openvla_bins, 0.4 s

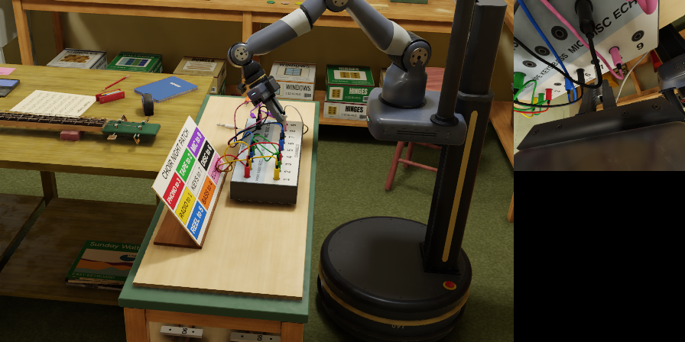R 73 -164 2021, 55 82 14, 44 -43 79, 13. Base. Camera 998, 2 -87 -49

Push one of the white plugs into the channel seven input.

128 133 132 129 129 126 0 128 128 128
